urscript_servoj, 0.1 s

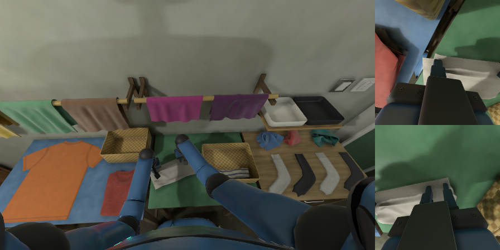R joints -26 26 52 0 -78 5, 525 3 795, 0 0 -100, 36 -93 0, 29. L joints -5 3 85 0 -87 25, 451 183 795, 1 0 -100, 34 -94 1, 0. Torso joints 765. Base. Head -3 52. Camera 105 -5 1685, 62 -3 -78, -5 -100 0
servoj([-0.4567, 0.4582, 0.9053, 0.0019, -1.3641, 0.0909]) # right
rq_move(176) # right
servoj([-0.0849, 0.0479, 1.4793, 0.0022, -1.5149, 0.4297]) # left
rq_move(255) # left
set_torso([0.765])
set_base([0.000, 0.000, 0.0000])
set_head([-0.0526, 0.8998])

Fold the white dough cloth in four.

servoj([-0.4606, 0.4254, 1.0256, 0.0018, -1.4502, 0.0949]) # right
rq_move(168) # right
servoj([-0.0953, 0.0281, 1.5798, -0.0164, -1.5865, 0.4397]) # left
rq_move(214) # left
set_base([0.000, 0.000, 0.0001])
